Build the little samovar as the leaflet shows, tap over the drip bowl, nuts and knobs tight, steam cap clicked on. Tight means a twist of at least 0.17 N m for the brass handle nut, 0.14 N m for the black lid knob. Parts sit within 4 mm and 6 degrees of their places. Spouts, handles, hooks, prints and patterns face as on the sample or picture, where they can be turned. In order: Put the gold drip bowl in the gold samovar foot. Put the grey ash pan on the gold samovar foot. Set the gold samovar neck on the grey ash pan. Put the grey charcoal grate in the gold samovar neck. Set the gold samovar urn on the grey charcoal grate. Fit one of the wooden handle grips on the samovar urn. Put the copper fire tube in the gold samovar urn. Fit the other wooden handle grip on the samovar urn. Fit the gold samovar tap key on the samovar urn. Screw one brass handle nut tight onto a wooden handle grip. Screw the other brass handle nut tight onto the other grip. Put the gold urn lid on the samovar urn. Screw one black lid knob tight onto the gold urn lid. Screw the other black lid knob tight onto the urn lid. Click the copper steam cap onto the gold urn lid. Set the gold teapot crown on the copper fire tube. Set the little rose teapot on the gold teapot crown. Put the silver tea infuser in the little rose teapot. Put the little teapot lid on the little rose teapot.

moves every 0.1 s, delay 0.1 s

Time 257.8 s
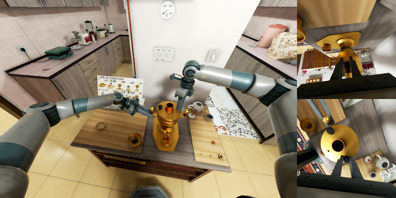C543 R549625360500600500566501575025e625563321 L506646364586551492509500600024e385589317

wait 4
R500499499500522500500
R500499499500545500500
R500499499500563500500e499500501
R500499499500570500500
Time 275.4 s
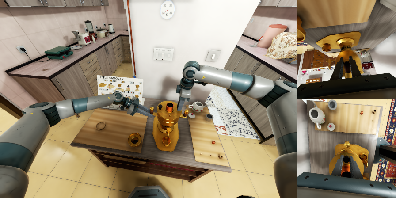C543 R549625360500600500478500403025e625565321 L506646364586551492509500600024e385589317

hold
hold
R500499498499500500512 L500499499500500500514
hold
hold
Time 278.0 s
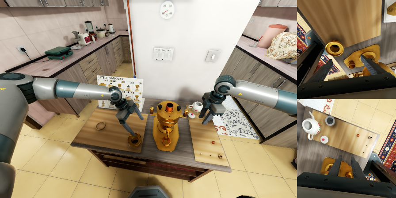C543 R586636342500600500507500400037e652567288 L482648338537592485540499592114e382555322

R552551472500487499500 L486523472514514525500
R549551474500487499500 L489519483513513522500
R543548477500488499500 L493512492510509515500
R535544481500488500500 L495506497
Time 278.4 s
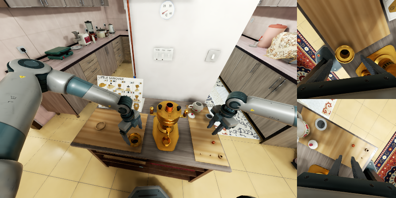C543 R603652334500600500522500402037e659568272 L477656328507600496554500584114e398547330

R525536486501489500500
R516528490501491500500
R508517494501494500500
hold
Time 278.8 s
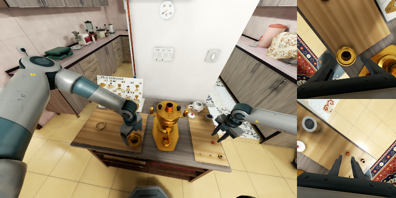C543 R612665329500600500534500406037e661568265 L476658328500600501558499582114e403547332

R502502498500498499500
hold
R499499499
R498499499500500500500e499499504
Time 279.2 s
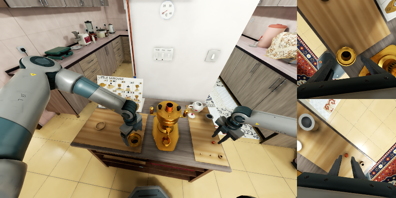C543 R614668328500600500537500407037e661569265 L476658328500600500558500582114e403547332

Re499498504
hold
hold
hold
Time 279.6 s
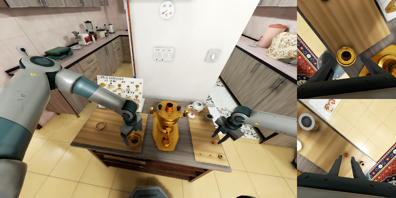C543 R613668328500600500537500407037e661568265 L476658328500600500558500582114e403547332

hold
hold
hold
L499500498
hold
R499498499
L499500499
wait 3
R499508500
R499518500
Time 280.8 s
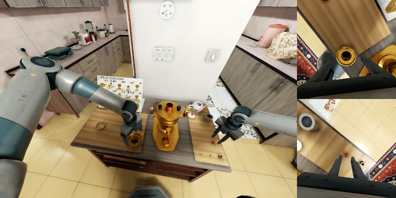C543 R613668328500600500537500407037e661568265 L476658328500600500558500582114e403547332

R499525499
R499526499
R500521499
R500516499
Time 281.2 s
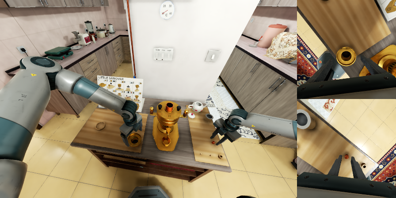C543 R613674328500600500537500407037e660571267 L476658328500600500558500582114e403547332

R499509499
hold
hold
R499499499500500500463
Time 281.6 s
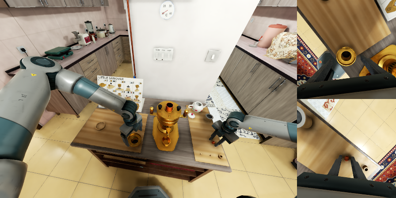C543 R613679328500600500537500407037e660572268 L476658328500600500558500582114e403547332

hold
hold
hold
hold
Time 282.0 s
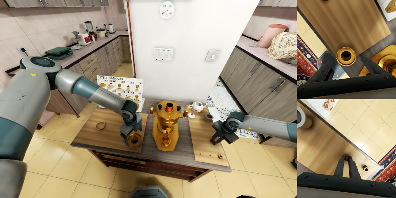C543 R613679328500600500537500407016e660572268 L476658328500600500558500582114e403547332

hold
R499486499 L498509499
R496472500500499500500 L498518499
R487456503500497500500 L497526498
R476446506500495500500 L498527499500500500500
R464441508500493499500 L498524499
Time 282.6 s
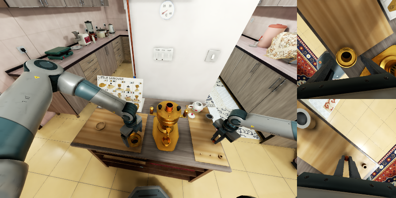C543 R612672329500600500538500408016e660570267 L476662328500600500558500582114e403551332

R456440511500492500500 L499518500
R450442512500491500500e488494535 L499510499
R446444513499490500500
R443446514499490500500
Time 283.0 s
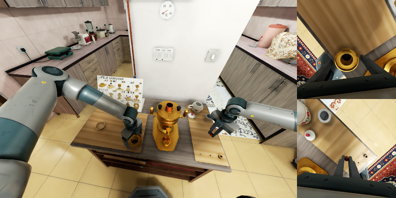C543 R600654332500600501545501411016e659568273 L476669328500600500558500582114e404556333

R441448514499490500500 L499500499500500500460
R440451515500490500500 L499500499500500500460
R439453515500489500500 L499500499500500500460
R437455515500489500500e460488560 L499500498500500500490
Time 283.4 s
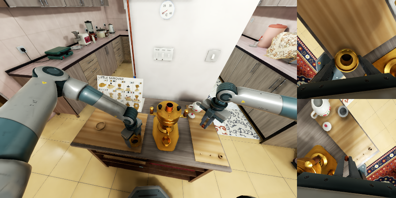C543 R582637337500600500555500416016e652566289 L476669328500600500558500582093e404556333

R435457516500489500500 L499500498500500500490e502498502
R434459516500489500500 L499500498500500500490
R433462517500489500500
R432469516500490500500
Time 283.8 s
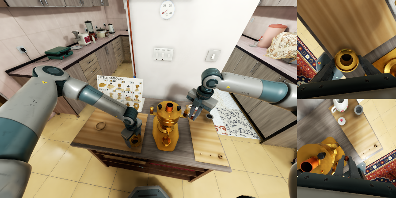C543 R562624342500600500565500424016e639562307 L476669327500600500558500582093e405556333

R434477515500490500500
R443490513501491500500
R454503510501491501500
R470513507501492501500
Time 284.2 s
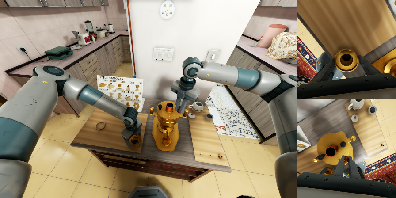C543 R542616347501600499573499432016e622559323 L476669327500600500558500582093e405556333

R483518503500493501500
R492515501
R497508499500498500500
hold
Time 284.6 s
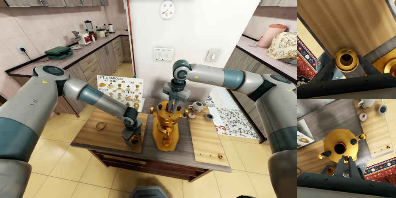C543 R534620349500600500578500438016e615562327 L476669327500600500558500582093e405555333

hold
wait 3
R500500499
hold
hold
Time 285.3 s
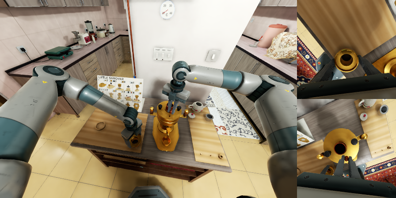C543 R534621349500600500578500438016e615562327 L476669327500600500558500582093e405556333

hold
R500499498
R499500497
R498501495
R496502494
R496503494
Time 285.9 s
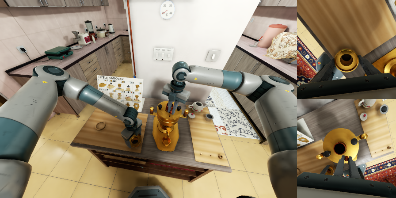C543 R534622349500600500578500438016e615563327 L476669327500600500558500582093e405556333

R496504495
R497504495
R498505496
R498505497
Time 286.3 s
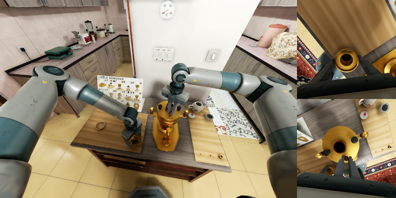C543 R533623348500600500578500438016e615564327 L476669327500600500558500582093e405556333

R499506498
R499506499
R499506499
R499506499
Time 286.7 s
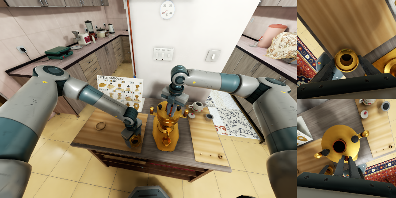C543 R533625347500600500578500438016e615565327 L476669327500600500558500582093e405556333

R499506499
R500506498
R500504498
hold
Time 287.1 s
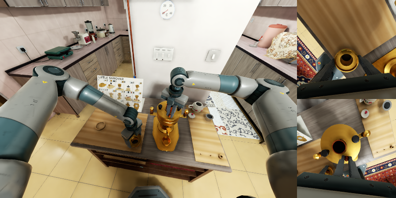C543 R532628347500600500578500438016e614566327 L476669327500600500558500582093e405556333

R500499499 L500499499
hold
hold
hold
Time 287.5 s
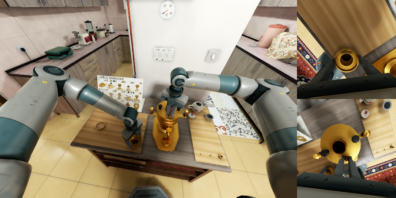C543 R533627347500600500578500438016e615566327 L476669327500600500558500582093e405556333

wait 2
R499501498
R499504499
R500506499
R500509499
R500511499
R500513499500500500500
